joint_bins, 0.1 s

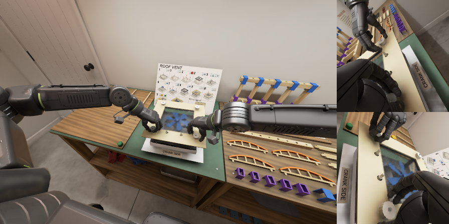R joints 110 37 -113 123 74 -42 41, 435 -15 146, 0 -1 -100, 58 81 0, 39, tips 13 12 105, 20 65 105, 6 63 105, -8 34 56, -18 33 50. L joints 115 67 -120 123 114 -46 -31, 412 170 146, 0 -1 -100, -25 97 -1, 10, tips 13 -27 103, 19 -43 101, 5 -56 105, -8 -36 47, -18 -35 43. Torso joints 725. Base. Camera 129 23 542, 71 19 -68, 26 -97 0

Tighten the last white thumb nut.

128 128 128 128 128 128 128 71 128 129 128 127 127 128 128 128 128 128 128 128 128 128 128 128 128 128 128 128 128 128 44 128 128 128 128 127 129 128 128 128 128 128 128 128 128 128 128 128 128 128
